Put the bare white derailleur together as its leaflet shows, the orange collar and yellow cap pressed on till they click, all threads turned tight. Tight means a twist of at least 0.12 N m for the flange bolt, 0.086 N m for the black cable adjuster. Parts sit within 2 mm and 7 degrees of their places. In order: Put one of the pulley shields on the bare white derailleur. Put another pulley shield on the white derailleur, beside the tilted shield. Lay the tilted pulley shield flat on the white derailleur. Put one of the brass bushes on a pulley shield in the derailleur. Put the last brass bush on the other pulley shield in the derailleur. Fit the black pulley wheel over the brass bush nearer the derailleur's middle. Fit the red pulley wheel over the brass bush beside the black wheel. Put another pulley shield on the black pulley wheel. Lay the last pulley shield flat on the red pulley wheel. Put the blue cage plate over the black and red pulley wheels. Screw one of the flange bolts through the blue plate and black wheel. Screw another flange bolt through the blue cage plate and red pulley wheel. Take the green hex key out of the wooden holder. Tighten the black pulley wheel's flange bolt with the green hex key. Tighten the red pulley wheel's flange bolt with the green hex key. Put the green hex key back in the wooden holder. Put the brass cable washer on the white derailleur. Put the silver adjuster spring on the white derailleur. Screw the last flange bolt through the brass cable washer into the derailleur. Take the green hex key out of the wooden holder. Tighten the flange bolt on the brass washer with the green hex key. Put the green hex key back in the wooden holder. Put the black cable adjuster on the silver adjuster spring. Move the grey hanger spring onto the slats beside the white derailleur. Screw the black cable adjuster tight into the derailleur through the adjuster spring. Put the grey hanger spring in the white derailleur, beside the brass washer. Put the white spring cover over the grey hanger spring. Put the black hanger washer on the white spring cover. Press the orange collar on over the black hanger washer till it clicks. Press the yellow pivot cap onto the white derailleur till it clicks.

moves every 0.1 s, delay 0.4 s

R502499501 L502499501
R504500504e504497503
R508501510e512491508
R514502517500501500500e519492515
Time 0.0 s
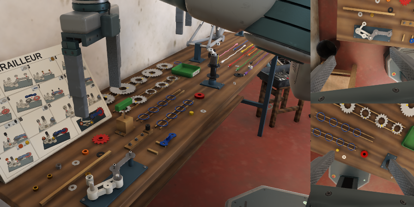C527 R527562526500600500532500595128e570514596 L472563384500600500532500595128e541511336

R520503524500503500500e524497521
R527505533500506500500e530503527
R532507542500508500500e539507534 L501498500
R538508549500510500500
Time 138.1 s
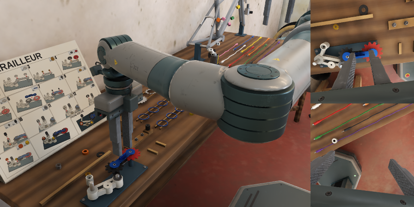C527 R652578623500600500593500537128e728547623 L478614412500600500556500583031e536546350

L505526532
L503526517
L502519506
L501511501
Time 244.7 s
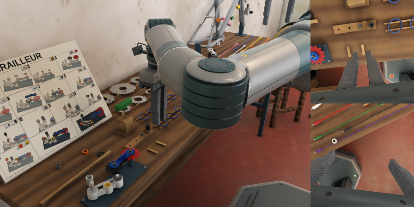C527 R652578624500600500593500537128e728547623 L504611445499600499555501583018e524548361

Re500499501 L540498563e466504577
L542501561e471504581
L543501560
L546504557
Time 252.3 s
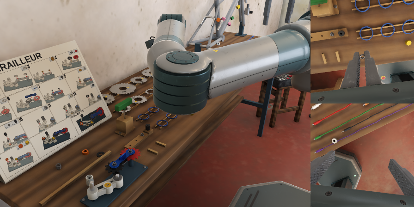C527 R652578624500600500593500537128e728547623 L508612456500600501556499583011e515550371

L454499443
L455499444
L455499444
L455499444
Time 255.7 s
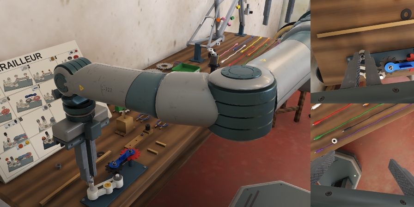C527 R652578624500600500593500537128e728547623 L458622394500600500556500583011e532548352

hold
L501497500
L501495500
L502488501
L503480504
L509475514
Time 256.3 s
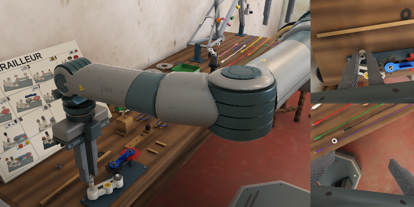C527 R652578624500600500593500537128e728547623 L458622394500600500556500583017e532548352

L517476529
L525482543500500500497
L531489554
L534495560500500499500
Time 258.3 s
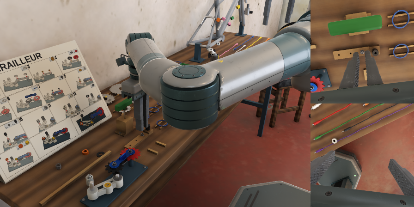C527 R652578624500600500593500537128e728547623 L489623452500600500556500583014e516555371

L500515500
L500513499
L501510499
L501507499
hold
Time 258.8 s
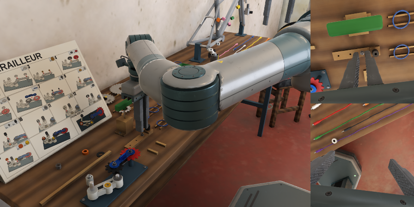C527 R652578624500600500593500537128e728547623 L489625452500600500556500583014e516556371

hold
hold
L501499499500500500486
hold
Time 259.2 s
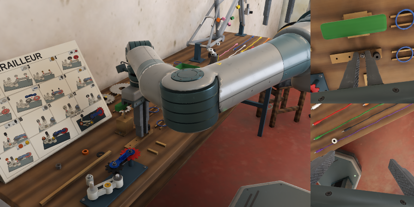C527 R652578624500600500593500537128e728547623 L489629452500600500556500583014e516557371

hold
L500499500
hold
hold
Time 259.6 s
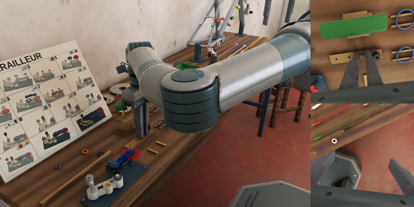C527 R652578624500600500593500537128e728547623 L489629452500600500556500583007e516557371

hold
L501491499
L500483498500498501500
L499474492500487501500
L496470485500472500500
L492469471500456500500
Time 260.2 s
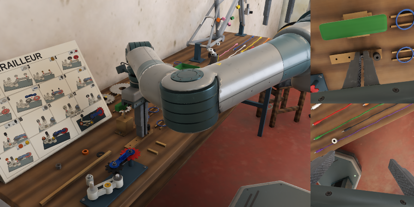C527 R652578624500600500593500537128e728547623 L489629452500600500556500583007e516557371

L488470459500445499500
L485473450500438500500
L484476445500435500500
L484481442500433500500
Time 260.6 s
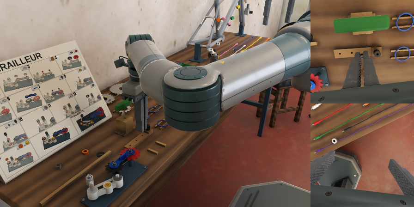C527 R652578624500600500593500537128e728547623 L489622450499600500546500589007e517555369

L483486441500433500500
L482492440500433500500
L482496440500433500500
L482498439499433500500
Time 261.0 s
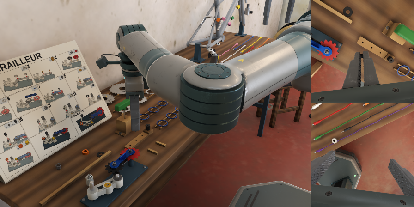C527 R652578624500600500593500537128e728547623 L484613435500600500481500598007e524551360

L483499439499434500500
L483501440499434501500
L483505443499436501500e519496486
L487514453499442501500e514498489
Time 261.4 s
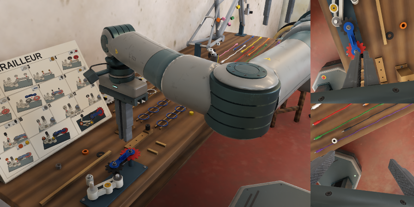C527 R652578624500600500593500537128e728547623 L479610416500600500418500558007e534547351

L490521466500451501500e509500493
L495521480500467501500e505500496
L498517490
L500510497
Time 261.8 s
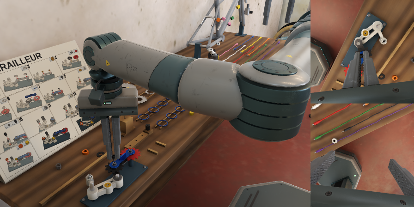C527 R652578624500600500593500537128e728547623 L473611396501600500401501486007e541544346

L501504500500498500500
L501501500
hold
hold
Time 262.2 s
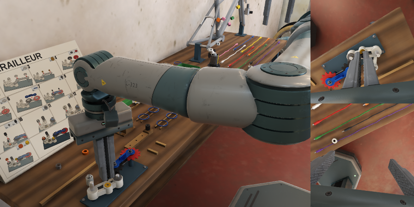C527 R651578623500600500593500537128e728547623 L471617387500600500417500444007e544544344

L501500500500493500500
L501501500500486500500
L501502500500486501500
L501504500
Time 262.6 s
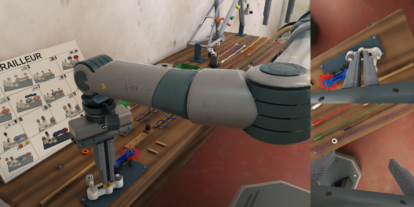C527 R651578624500600500593500537128e728547623 L471619387500600500418500443007e544544344

L501505500
L501507500500499500500
hold
hold
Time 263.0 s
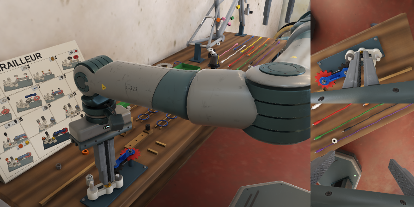C527 R652578624500600500593500537128e728547623 L471619387500600500425500434007e544544344

hold
hold
hold
L501500500500523500500
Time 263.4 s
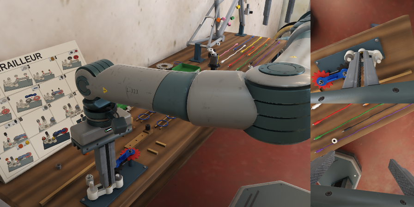C527 R652578624500600500593500537128e728547623 L471621387500600500427500432007e544544344

L501500500500547500500
L501500500500565500500
L501500500500571500500
L501500500500573500500
L501500500500574500500
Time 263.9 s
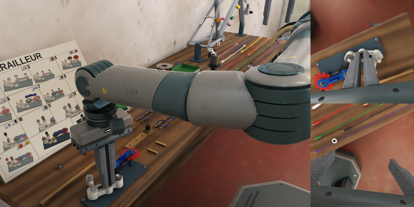C527 R652578624500600500593500537128e728547623 L471621387500600500419500441007e544544344

L501500500500574500500
L501500500500573500500
L501500500500573500500e499503500
L501500500500573500500
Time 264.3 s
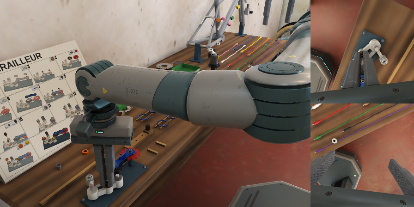C527 R652578624500600500593500537128e728547623 L471621387500600500404500527007e544544344

L501500500500574500500
L501500500499574500500
L501500500499574500500
L501500499499573500500
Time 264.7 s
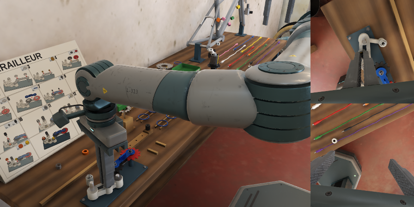C527 R652578624500600500593500537128e728548623 L471621387500600500455500589007e544544344

L501500499500573500500
L501500499500573500500
L501500499500574500500
L501500499500574500500
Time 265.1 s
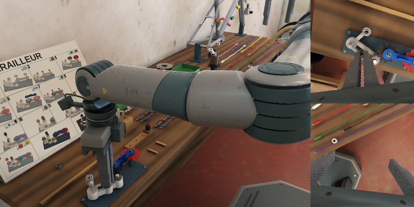C527 R652578624500600500593500537128e728548623 L471622387500600500537500593007e543544344

L501500499500574500500
Re500499500 L501500499500573500500e499504500
L501500499499573500500
L501499499499573500500
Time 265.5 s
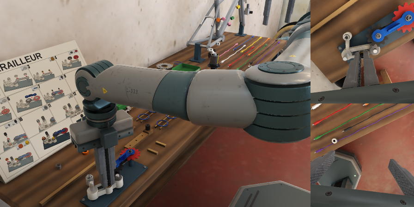C527 R652578624500600500593500537128e728548623 L471622387500600500590500545007e544544344

L501499499500574500500
L501499499500574500500
L501499499500573500500
L501499499500573501500
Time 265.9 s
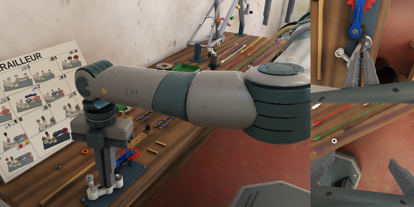C527 R652578624500600500593500537128e728548623 L471622387500600500589500454007e543544344

L501499499500573500500
L501499500500570500500
L501499500500551500500
hold
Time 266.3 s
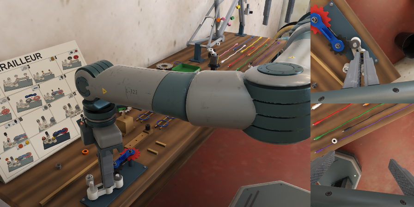C527 R652578624500600500593500537128e728548623 L471622387500600500535500406007e543544344

hold
hold
hold
hold
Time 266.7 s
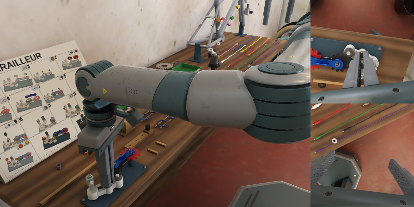C527 R651578624500600500593500537128e728548623 L471622387500600500463500407007e544544344

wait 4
L501499500500500500510
L501499500500500500505
hold
hold
L501497500
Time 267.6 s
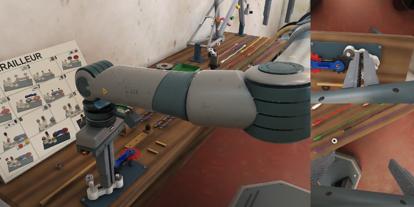C527 R651578624500600500593500537128e728548623 L471622387500600500461500408007e544544344

L501494500
L501493500500488500500
L501494500500466500500
L501497500500445500500
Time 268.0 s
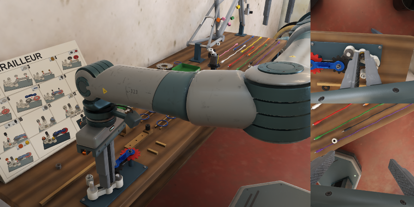C527 R652578624500600500593500537128e728548623 L471622387500600500461500408012e543544344

L501498500500433500500
L501499499500428500500
L501499499500427500500
L501499500500427500500
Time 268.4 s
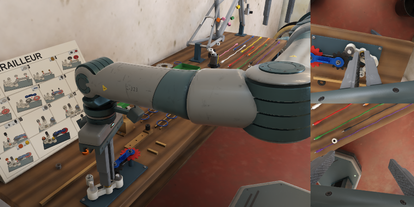C527 R652578624500600500593500537128e728548623 L471620387500600500490500401012e544544344

L501499500500427500500
L501499500500427500500
L501499500500427500500
L501499500500427500500
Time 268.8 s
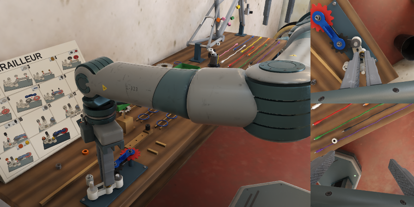C527 R652578624500600500593500537128e728548623 L471620387500600500566500425012e544543344

L501499500500427500500e500502499
L501499500500427500500
L501499500500427500500
L501499499500427500500
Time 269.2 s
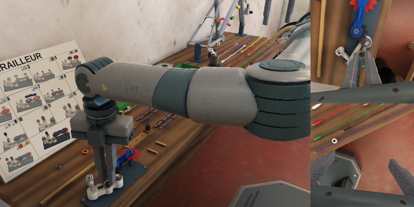C527 R652578624500600500593500537128e728548623 L471620387500600500599500487012e544543344

L501499499500427500500
L501499499500427500500
L501499500500427500500
L501499500500427500500
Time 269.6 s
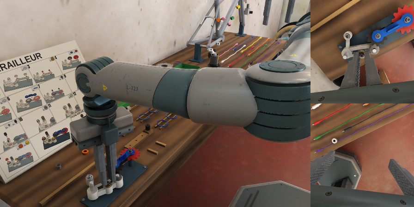C527 R652578624500600500593500537128e728548623 L471620387500600500576500565012e544543344

L500499500500427500500
L501499500500427500500e499504499
L501499500500427500500
L501499500500427501500
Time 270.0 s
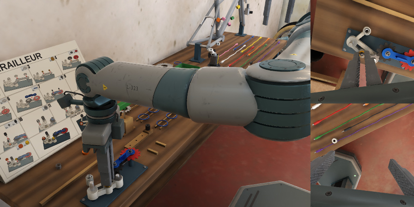C527 R652578624500600500593500537128e728548623 L471620387500600500493500600012e544543344

L501499500500427501500
L501499500500427501500
L501499500501427500500
L500499499501427500500
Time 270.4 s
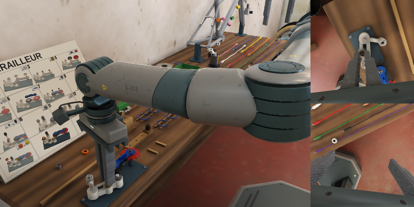C527 R652578624500600500593500537128e728548623 L471620387500600500422500562012e543544344

L500499499501427500500
L501501500500440500500
L501504500500462500500
L501505500
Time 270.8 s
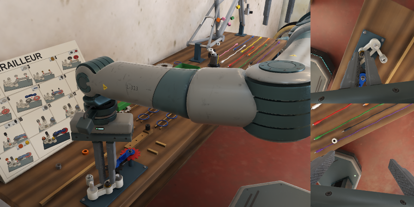C527 R652578624500600500593500537128e728548623 L471620387500600500400500494012e544543344

L501504500
hold
hold
L501499500500500501488
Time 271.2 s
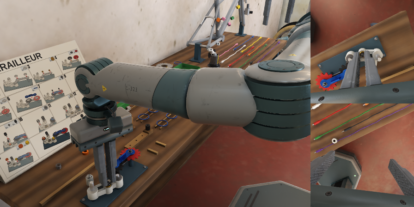C527 R652578624500600500593500537128e728548623 L471621387500600500422500437012e543543344

hold
L502499500500500500500
hold
L502499500500512500500
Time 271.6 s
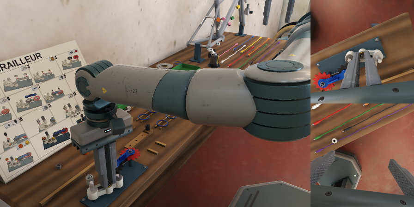C527 R651578624500600500593500537128e728548623 L471622387500600500424500435008e543543344

L502499500500535500500
L502499500500556500500
L502499500500568499500
L502499500500572499500
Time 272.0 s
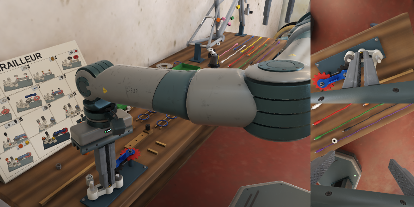C527 R651578623500600500593500537128e728548623 L471622387500600500424500435007e543543344

L502499500500574499500e498504500
L502499500500574500500
L502499500500574500500
L502499500499574500500
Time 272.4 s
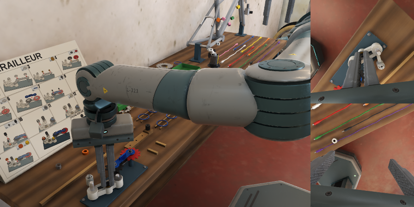C527 R651578623500600500593500537128e728548623 L471622387499600500401499489007e544543344

L502499500499573500500
L501499500499573500500
L501499500500573499500
L502499500500574499500
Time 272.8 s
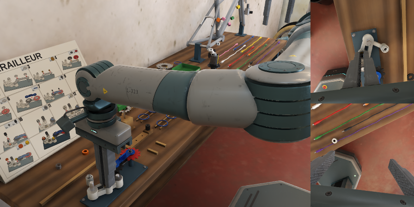C527 R651578623500600500593500537128e728548623 L471622387500600500426499567007e544543344

L502498500500574500500
L502498500500574500500
L502498500500574500500
L502498500499573500500e498504500
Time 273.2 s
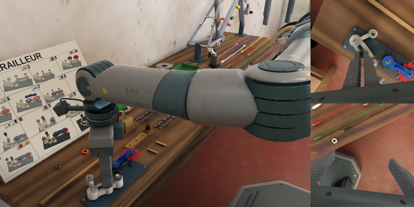C527 R652578623500600500593500537128e728548623 L471622387500600500499500600007e544543344

L501498500499573500500
L501498500500573500500
L502498500500574500500
L502498500500574500500
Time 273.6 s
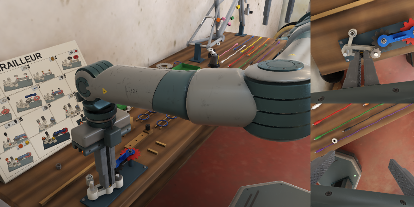C527 R651578623500600500593500537128e728548623 L471622387500600500581500559007e544543344

L502498500500574500500
L502498500500573500500
L502498500500573500500
L502498500500573500500
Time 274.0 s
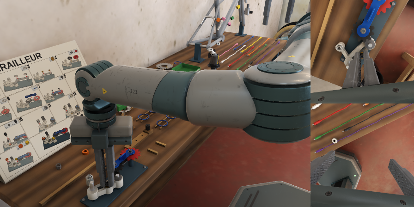C527 R651578623500600500593500537128e728548623 L471622387500600500600500490007e543544344

L502498500500574500500
L502498500500574500500
L502498500500574500500
L502498500500561500500
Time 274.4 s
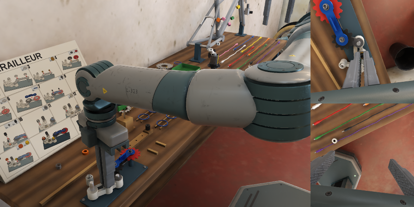C527 R651578623500600500593500537128e728548623 L471622387500600500551500414007e544543344

L502498500500539500500
hold
hold
hold
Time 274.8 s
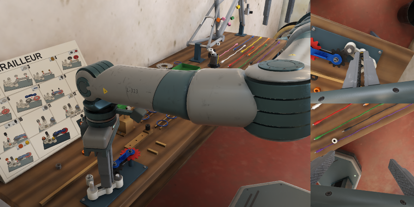C527 R651578623500600500593500537128e728548623 L471622387499600500480500402007e544543344

hold
L502498500500499499510
L502498500500499499505
hold
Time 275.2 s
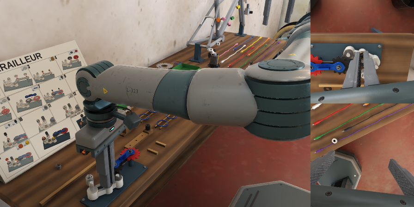C527 R651578623500600500593500537128e728548623 L471622387499600500457500410007e544543344

hold
L500499500
L500496500
L500493500500497501500
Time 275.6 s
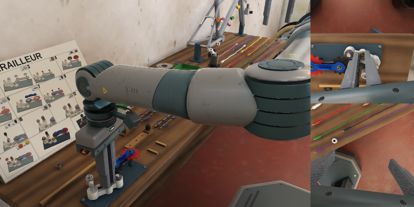C527 R652578624500600500593500537128e728548623 L471622387500600500457500410012e544543344

L501493500500479501500e500503499
L501495500500458500500
L501498500500441500500
L501499500500434500500
L501499499500432500500
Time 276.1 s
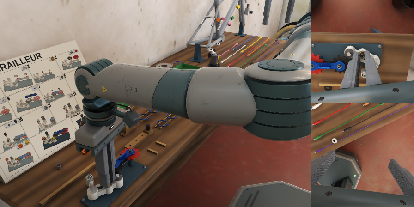C527 R652578624500600500593500537128e728548623 L471620387500600500463500407012e544543344

L501499499500431500500
L501499499500431500500
L501499500500431500500
L501499500500431500500
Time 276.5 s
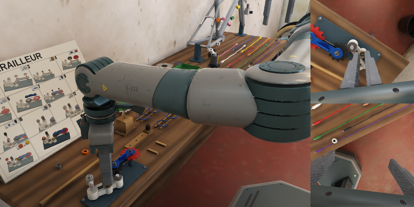C527 R651578624500600500593500537128e728548623 L471620387500600500521500402012e544544344

L501499500500431500500
L501499500500432500500
L501499500500432500500
L501499500500432500500
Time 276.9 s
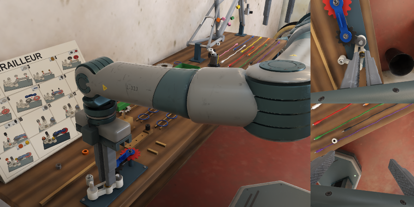C527 R651578624500600500593500537128e728548623 L471620387500600500589500455012e544543344

L501499500500431500500e499503499
L501499500500431500500
L501499500500431500500
L501499499500432500500
